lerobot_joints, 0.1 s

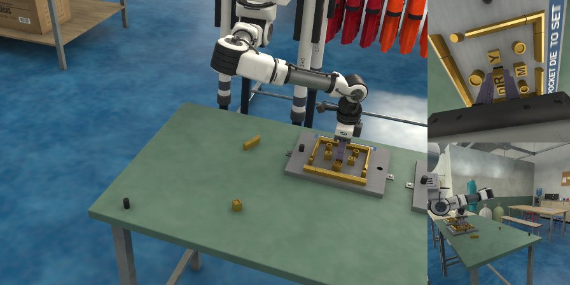R joints -2 100 -101 115 95 -76 24, 478 375 49, 0 -1 -100, -100 -2 0, 19. Torso joints 667. Base. Camera 1741 478 927, -76 -31 -57, -39 92 1
{"j1.pos": -1.5, "j2.pos": 100.4, "j3.pos": -100.6, "j4.pos": 115.1, "j5.pos": 95.3, "j6.pos": -76.4, "j7.pos": 23.8, "grip.pos": 17, "t1.pos": 666.8, "forward.pos": 0.0, "left.pos": 0.0, "turn_left.pos": 0.0}

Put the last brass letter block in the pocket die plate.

{"j1.pos": -1.6, "j2.pos": 100.2, "j3.pos": -100.9, "j4.pos": 115.0, "j5.pos": 94.9, "j6.pos": -76.3, "j7.pos": 23.8, "grip.pos": 0, "t1.pos": 666.8, "forward.pos": -0.2, "left.pos": 0.2, "turn_left.pos": 0.0}
